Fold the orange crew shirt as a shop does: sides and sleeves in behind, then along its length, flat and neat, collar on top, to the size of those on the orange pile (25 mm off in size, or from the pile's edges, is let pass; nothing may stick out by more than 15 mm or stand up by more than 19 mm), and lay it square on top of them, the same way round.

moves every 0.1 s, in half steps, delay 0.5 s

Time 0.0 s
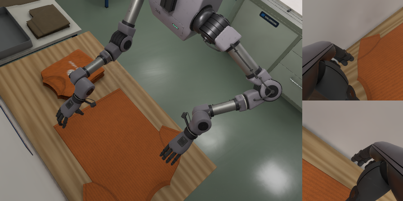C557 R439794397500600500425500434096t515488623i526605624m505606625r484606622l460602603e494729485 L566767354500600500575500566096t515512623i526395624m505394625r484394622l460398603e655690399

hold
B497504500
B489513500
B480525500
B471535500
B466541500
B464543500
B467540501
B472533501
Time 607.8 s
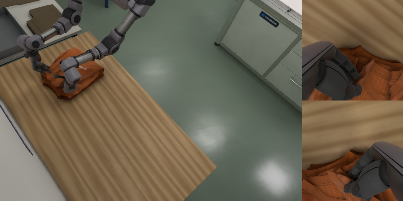C557 R382818488582553478445583493003t515534625i521552626m505552626r489548622l472548609e412764562 L413813468462553576495417555005t515467624i521446625m505448625r488439621l470443609e477767514

Lt500494499r500505500
L502498500t500492499r500505500
Lt500492499r500505500
Lt500492499r500505500
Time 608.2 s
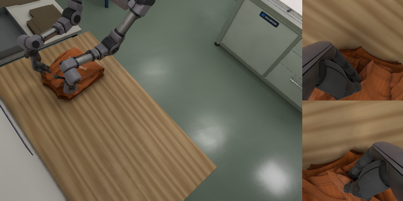C557 R382819488582553478445583493003t515534625i521552626m505552626r489548622l472548609e412764562 L413814467462553576495417555000t515463625i521451625m505453626r488444621l471449609e477767513

Lt501490496i500506498m500503498
Lt503476490i499514494m500507496
Lt505465482i498520490m500511494
Lt506463480i498522489m500511494
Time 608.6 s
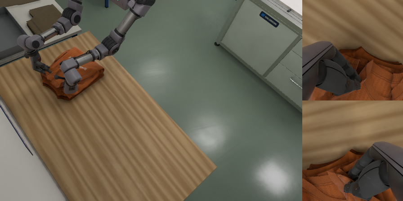C557 R382819488582553478445583493003t515534625i521552626m505552626r489548622l472548609e412764562 L414814467462553576495417556000t515460626i521450626m505452626r489450622l472451609e477767513

hold
Lt506466481
hold
hold
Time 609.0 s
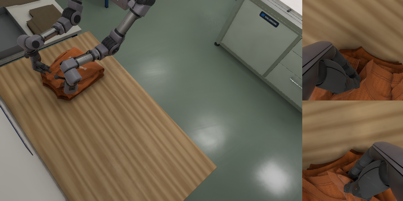C557 R382818488582553478445583493003t515534625i521552626m505552626r489548622l472548609e412764562 L414814467462553576495417556000t514457625i521450625m505452626r489453622l472451609e477767513

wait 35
L500498500
Rt504533485i499482492m500492495r500498498l499504501 L502496498498500502500t505473486i499517492m500507495r500496501l499497501
R502498498t502513494i500500498m500507498r499508500l497514502 L506492496496500504500t503496496i500499499m500491501r499488501l497486502
R504496500t500489499i502518500m500518499r498524500l495523501 L508490494496500504500t501520501i502482501m500480500r498477502l496479501
R506496500t500481500i502521500m500522500r498526500l495523500 L510486492496500506500t501526502i502475500m500475500r498476501l495478500
R506496500t500477501i502521499m500520500r498521499l497514499 L510486492494500506500t500526502i502479500r499485499l497486499
R504496500t500488500r499510499l499507499 L512486492494500506500i501488499m500489499r499492498l499494499
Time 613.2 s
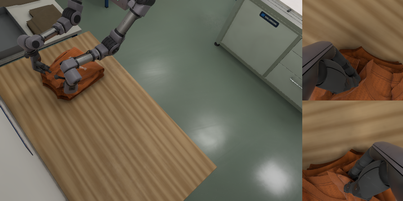C557 R382818488582553478445583493003t515534625i521552626m505552626r489548622l472549609e412764562 L414813467461553575496417556000t514455624i521449626m505451626r489452622l471451610e478767513

R502496500i500505499m500509499r500505500l499504499 L512484492494502508500t500506499r500495499l499496499
R502498500t500501500i500501500m500507500r500503500 L512482492494502508500
R504498502 L512482492492500508500r500498500
R504498502m500504501 L512482490492500508500
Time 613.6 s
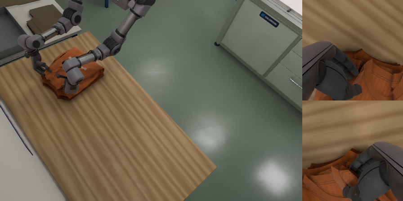C557 R383818488582553478445583493038t515519625i523572626m505572625r487574622l466574610e413764562 L416811466459554573499419559035t515477625i523427626m505427626r487428623l466427611e480769514

R504498502 L512484490494500508500
R504496500m500502501r500499500 L512484492494500508500
R506496500m500501501 L514484492494502506500
R506496500m500500501 L512484492494502506500
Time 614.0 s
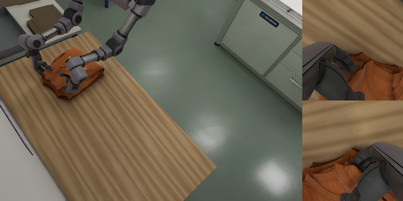C557 R384816488582553478445583493047t515516624i523577625m505578624r486578621l466578609e414765562 L418807464457556571504423563045t515483624i523423625m505423625r487423622l466423610e484771515

R504496500m500498500 L510486492494500506500
R504496500 L510488494496500506500
Rm500497500 L510490494496500506500
R502498498m500498500 L508490494496500504500
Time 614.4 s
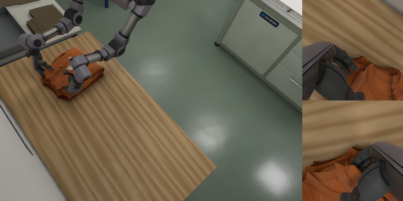C557 R385816488582553478444583493047t515516625i523577625m505581625r486578621l466578609e415765562 L421803462454557568509426567045t515483624i523423625m505423625r487423622l466423610e487773515

Rm500498500 L502494498498500502500
L500498500
hold
hold
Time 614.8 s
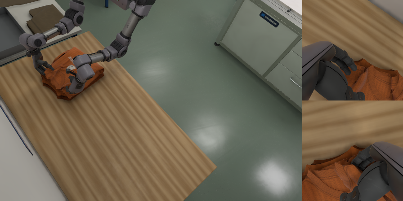C557 R386815488582553478445583493046t515516625i523577625m505579626r486578621l466578609e415765562 L423801460451557566512430570045t515483624i523423625m505423625r487423622l466423610e490774515

R498500496
R494498490498500502500
R492498488
R492500488
R492500490498500502500
